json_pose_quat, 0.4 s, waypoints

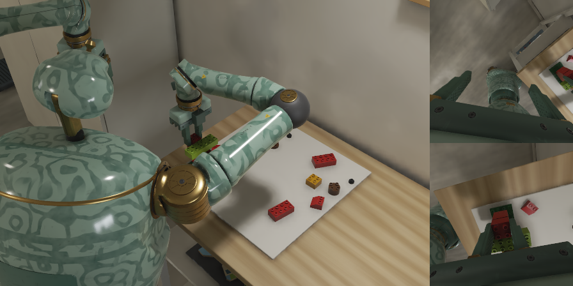R 474 -145 871, 0 0 -100, 83 -56 0, 30. L 467 134 1037, 0 0 -100, 0 -100 0, 110. Base. Camera -535 -511 1822, 71 21 -67, 25 -97 -4
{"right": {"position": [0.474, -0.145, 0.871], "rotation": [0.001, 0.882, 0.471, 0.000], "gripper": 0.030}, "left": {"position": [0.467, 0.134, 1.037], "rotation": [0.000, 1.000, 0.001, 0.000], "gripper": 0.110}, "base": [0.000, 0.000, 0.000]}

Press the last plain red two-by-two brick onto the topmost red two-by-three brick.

{"right": {"position": [0.474, -0.145, 0.860], "rotation": [0.000, 0.882, 0.472, -0.001], "gripper": 0.000}}
